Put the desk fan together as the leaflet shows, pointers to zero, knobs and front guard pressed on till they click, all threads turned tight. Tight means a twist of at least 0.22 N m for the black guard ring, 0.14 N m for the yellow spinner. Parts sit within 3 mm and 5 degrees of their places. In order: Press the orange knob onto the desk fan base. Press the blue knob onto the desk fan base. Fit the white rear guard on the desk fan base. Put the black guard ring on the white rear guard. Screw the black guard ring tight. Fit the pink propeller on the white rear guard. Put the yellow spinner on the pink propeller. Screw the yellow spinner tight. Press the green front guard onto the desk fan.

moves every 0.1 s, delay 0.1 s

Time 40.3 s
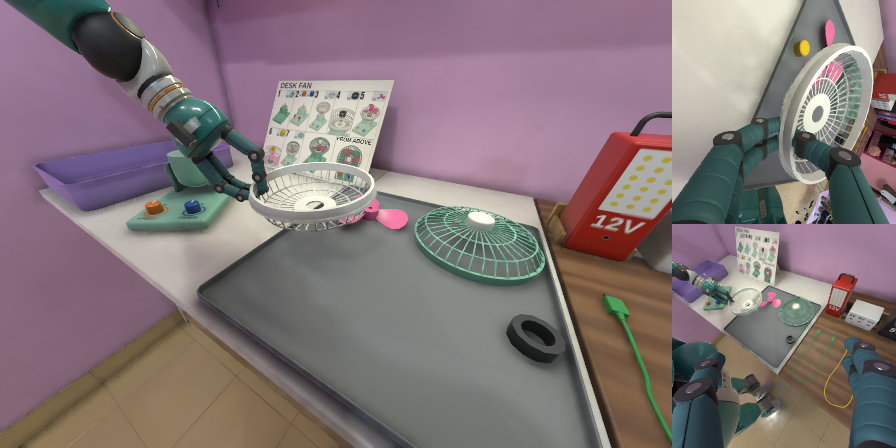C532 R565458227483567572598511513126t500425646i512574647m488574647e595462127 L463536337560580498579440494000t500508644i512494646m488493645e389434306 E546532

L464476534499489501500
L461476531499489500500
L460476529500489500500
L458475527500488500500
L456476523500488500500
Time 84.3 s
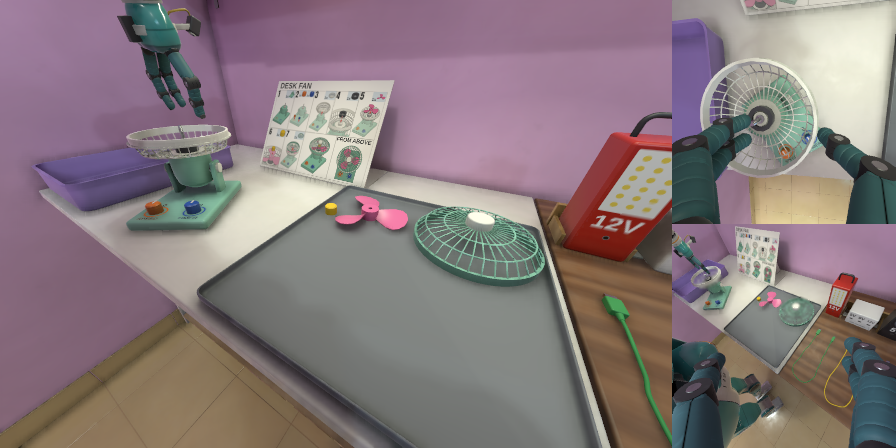C532 R565459227483567572598511513126t500425646i512574647m488574647e594462127 L423509375497596527582518445073t500546645i512456647m488456647e377467306 E546532

L548519475525494493500
L550524476521494490500
L553523478515495486500
L553523481508496485500
L553523485502496485500
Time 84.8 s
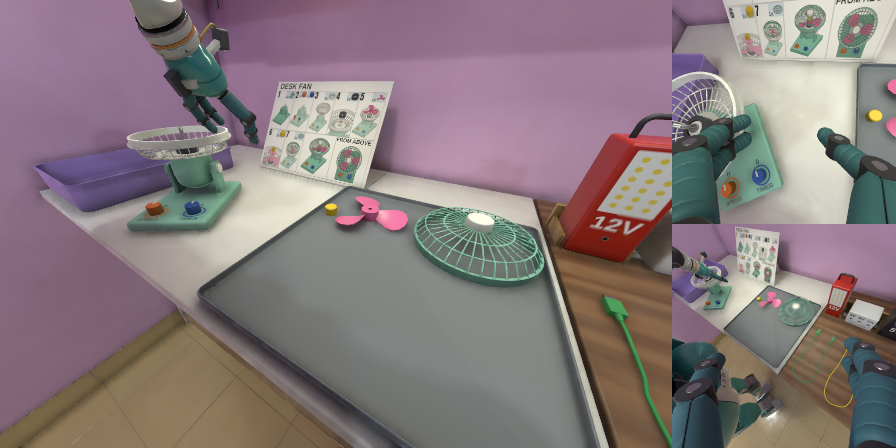C532 R565459230483567572599511513126t500425646i512574647m488574647e594462129 L452521365508578563592519465073t500546645i512456647m488456647e376477308 E546532

L553523488497496485500e526514526
L552522491493496487500e531515528
L550521494489496490500e535518528
L547520497486496493500e539521526
L546519499481496497500
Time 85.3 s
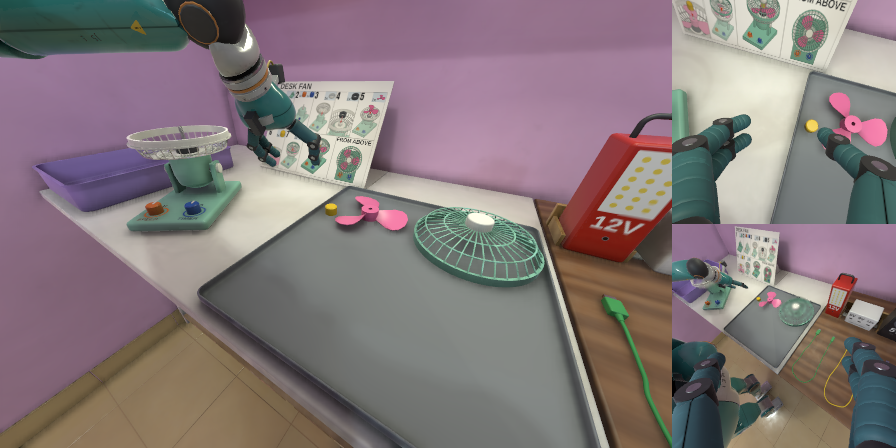C532 R565459227483567572599511513126t500425646i512574647m488574647e594462127 L480533358519583553596495472073t500546645i512456647m488456647e395486320 E546532

L546517501478495500500
L548517503476494504500
L551518505474494507500
L551517505476494508500
L544515505481494508500
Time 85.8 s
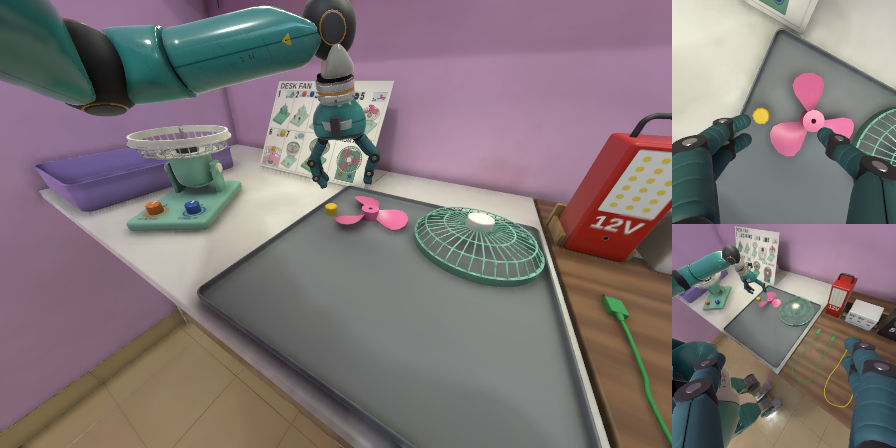C532 R565458227483567572599511513126t500425646i512574647m488574647e594462127 L504542359510598516599493485073t500546645i512456647m488456647e423497330 E546532

L531510505488495507500
L518506504494497504500
L508503502498499502500
hold
hold
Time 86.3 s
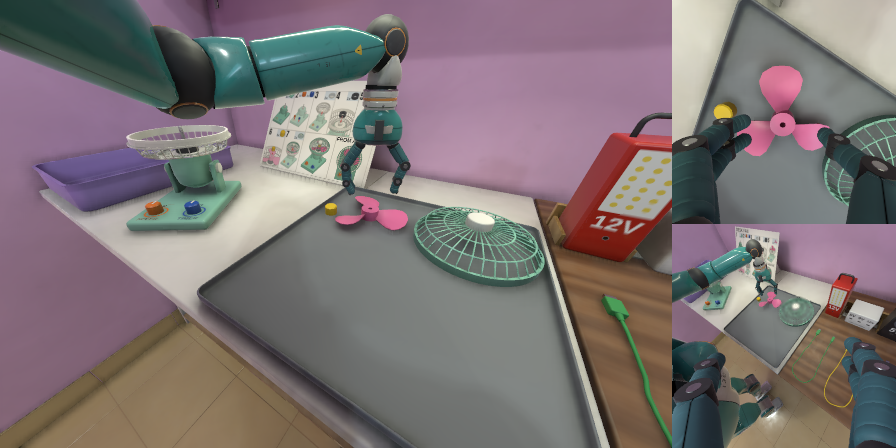C532 R565458230483567572599511513126t500425646i512574647m488574647e594462129 L516546362500600500600500491073t500546645i512456647m488456647e448498334 E546532

hold
hold
L499503500t500495500i500505500m500505500
L499507500
L499510500t500495500m500505500
L499513500t500495500i500505500m500505500
